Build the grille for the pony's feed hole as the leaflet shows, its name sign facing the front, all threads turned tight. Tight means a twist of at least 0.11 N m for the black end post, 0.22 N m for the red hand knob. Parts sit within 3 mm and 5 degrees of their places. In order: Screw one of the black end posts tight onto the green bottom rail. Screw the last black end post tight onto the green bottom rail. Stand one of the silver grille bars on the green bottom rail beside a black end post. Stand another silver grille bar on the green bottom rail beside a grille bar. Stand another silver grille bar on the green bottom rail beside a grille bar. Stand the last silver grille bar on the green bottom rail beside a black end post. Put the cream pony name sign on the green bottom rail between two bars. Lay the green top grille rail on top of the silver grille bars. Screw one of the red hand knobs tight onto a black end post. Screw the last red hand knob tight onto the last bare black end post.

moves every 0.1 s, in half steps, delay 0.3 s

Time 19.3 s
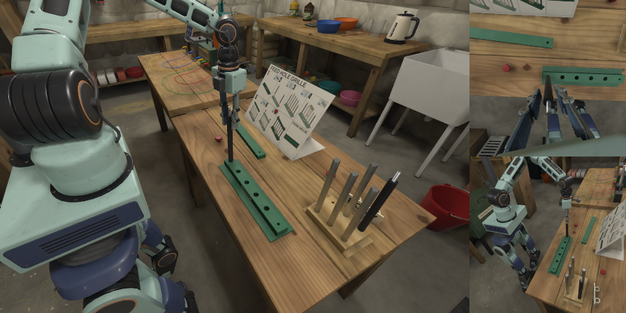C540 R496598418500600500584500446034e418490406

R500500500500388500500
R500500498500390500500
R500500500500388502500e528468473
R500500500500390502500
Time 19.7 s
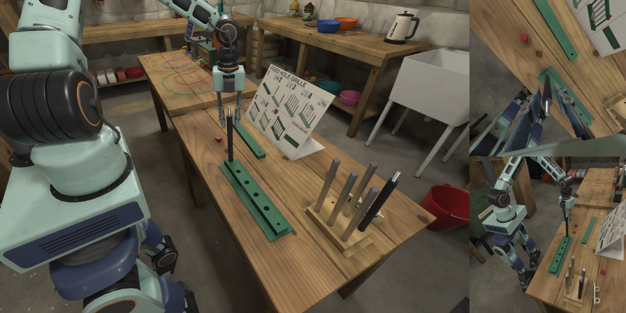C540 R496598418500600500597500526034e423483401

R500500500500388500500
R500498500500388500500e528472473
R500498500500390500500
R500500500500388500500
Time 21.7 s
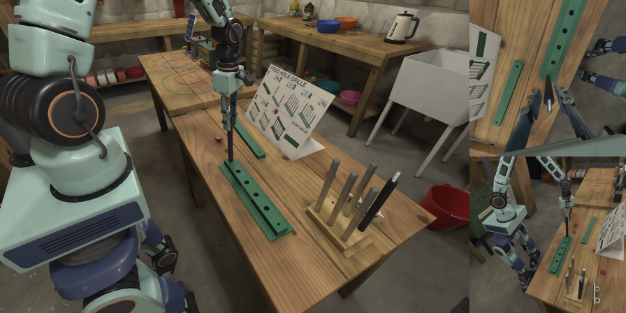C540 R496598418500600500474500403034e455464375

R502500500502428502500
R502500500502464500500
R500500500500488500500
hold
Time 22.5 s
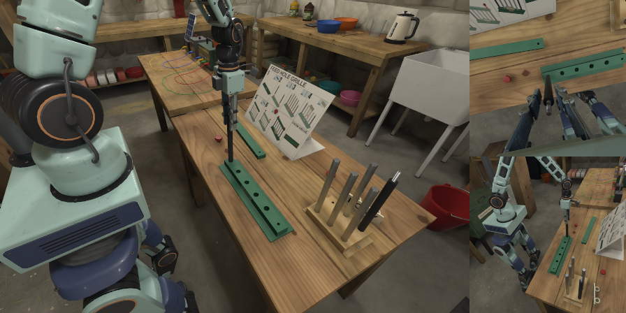C540 R496598418500600500549500413034e460463371

hold
hold
hold
R500500500500508500500
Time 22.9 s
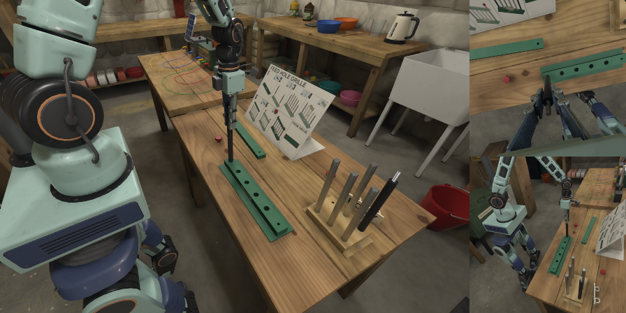C540 R496598418500600500549500413019e460463371

R500500500500546500500e485500510
R500500502500584500500
R498500502500602498500
R498500502500606498500
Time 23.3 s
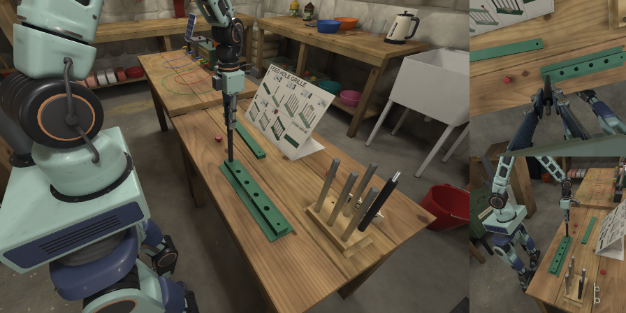C540 R496598418500600500536500407019e459463372

R499500504500606500500e473502523
R499500504500608500500
R499500504500606498500
R499500506500606498500
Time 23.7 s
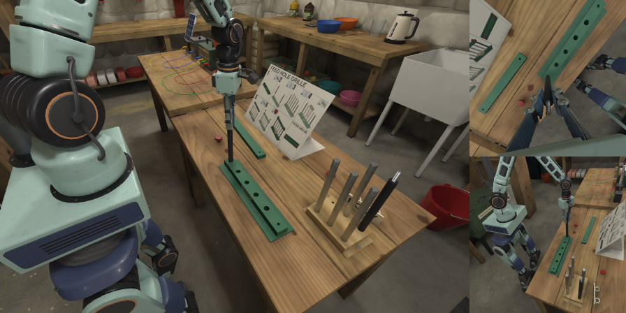C540 R496598417500600500460500408019e454464376

R499500506500606500500
R501500506500606500500e470510524
R501498506500608498500
R501498506500608498500
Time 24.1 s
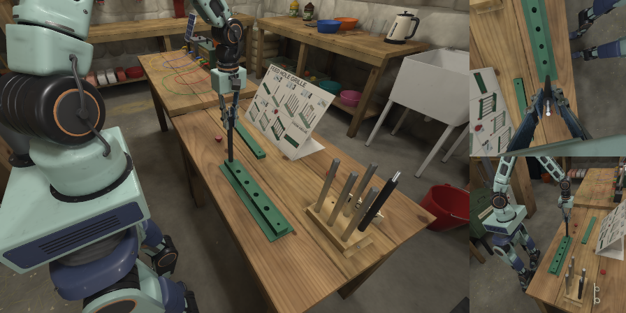C540 R496598417500600500407500464019e449465380

R503498506502606498500
R503498506502606498500e468514526
R503498506500608498500
R503498504500606498500
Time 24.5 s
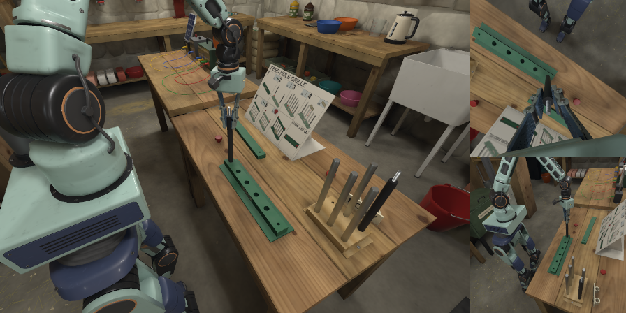C540 R496598417499600499409500542019e443467384

R503498504500608498500
R503498504500606498500
R504498503498608498500e464524529
R504498503498606498500
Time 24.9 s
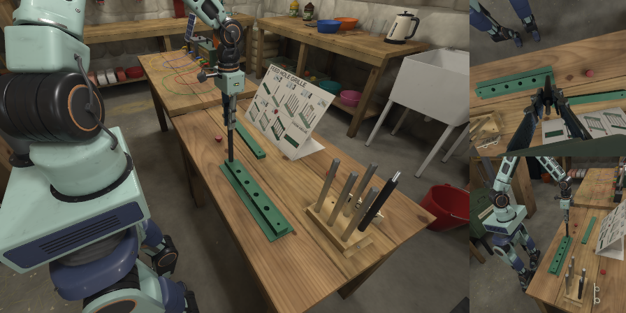C540 R496598417499600500468500595019e436471390

R504498503498606498500
R504498501498608498500e466530528
R504496501498606498500
R504496501500606498500e468534528
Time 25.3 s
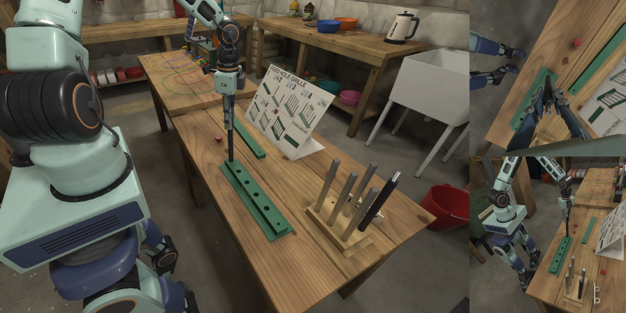C540 R496598418499600500546500589019e430476396

R504496499500608498500
R502496498500610498500
R502496498498606498500
R502496500498606498500e473538523
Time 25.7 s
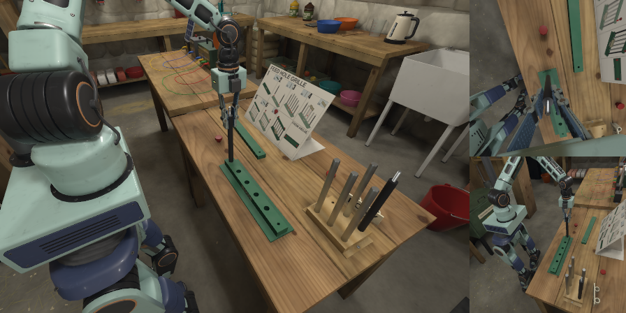C540 R496599418499600500596501528019e423483401

R500496500498606498500
R500496500500606498500e477536519
R500496500500606500500
R498496500500598500500
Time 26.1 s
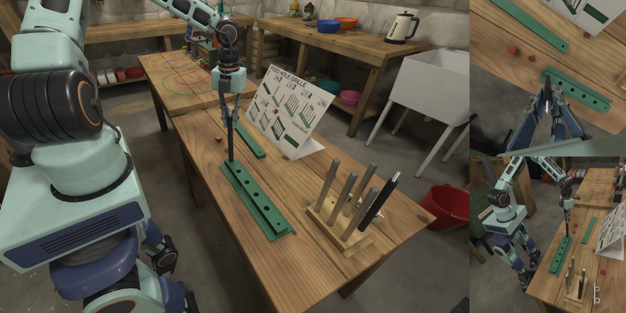C540 R496599418500600500587500451019e418490406

R498496500500564500500e487520508
R498496502500522500500
hold
hold
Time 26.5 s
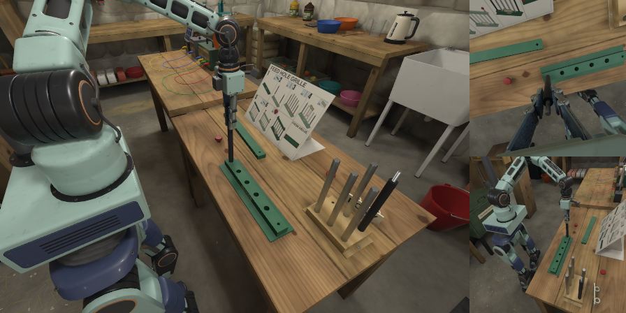C540 R496599418500600500537500407019e415496409

R498496502500498500515
hold
hold
hold
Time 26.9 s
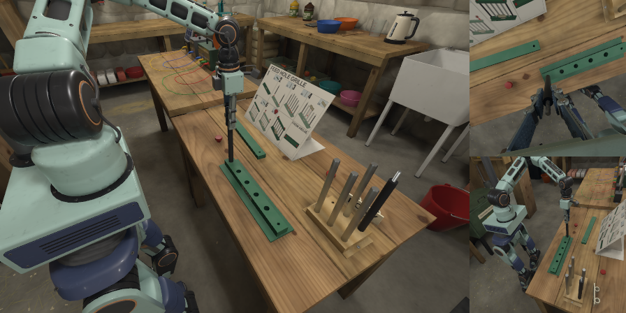C540 R496598418500600500537500407022e415497409

R500500498500492500500
R500500498500454500500
R500500498500412500500
R500500500500392500500e516468484
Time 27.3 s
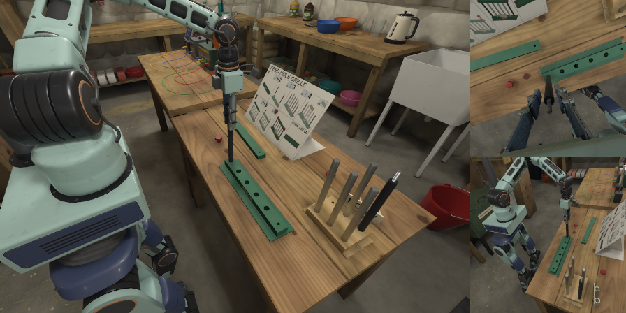C540 R496598418500600500543500410034e415496409

R500500500500390500500
R498500500498388500500
R500500500500388500500e521466479
R500500500500388500500
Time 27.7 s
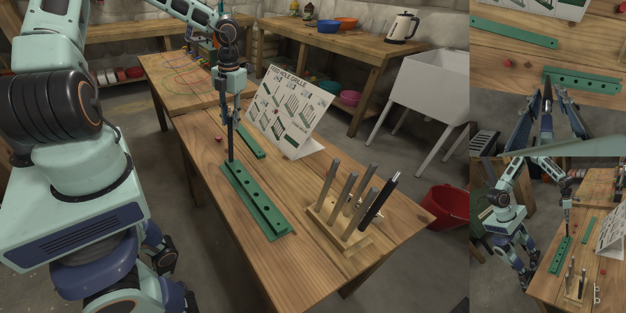C540 R496598418500600500590500457034e418489406

R500500500500386500500
R500500500500388500500e528466475
R500500500500388500500
R500500500500388500500
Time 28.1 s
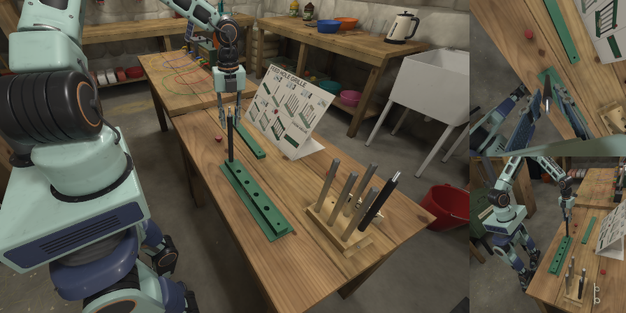C540 R496598418500600500592500539034e424481400

R500500500500388502500e530474476
R500500498500390502500
R500500500500388500500
R500498500500390500500
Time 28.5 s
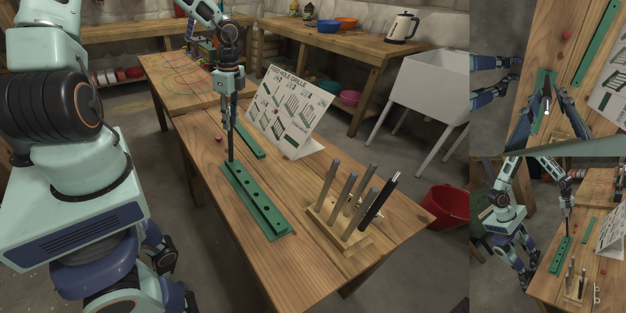C540 R496598418500600500533500595034e430475395

R498500500500390500500e527482477
R500500500500388500500
R500500500500388500500
R500500500500390502500
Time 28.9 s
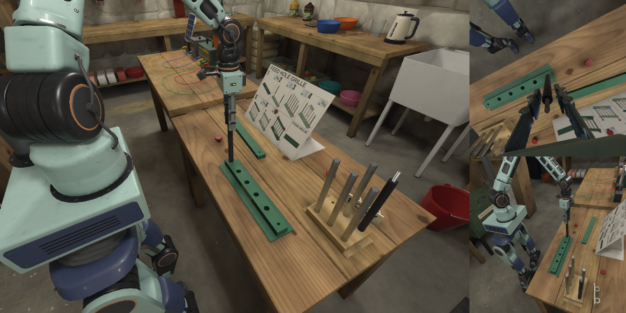C540 R496598418500600500451500587034e437470389

R500500500500390502500e527490479
R500500500500390500500
R498500500500388500500
R500500500500388500500
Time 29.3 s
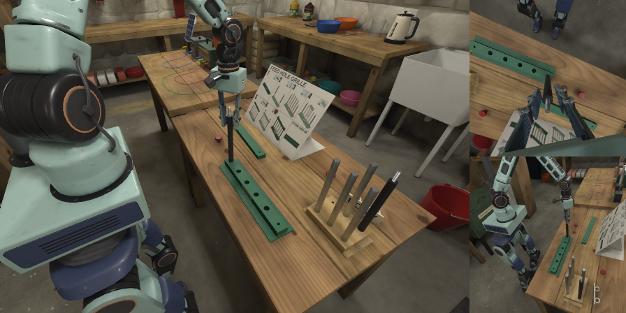C540 R496598418500600500403500523034e444467384

R500500500500388500500
R500500500500388500500e525494481
R500500500500388502500
R500500500500388502500
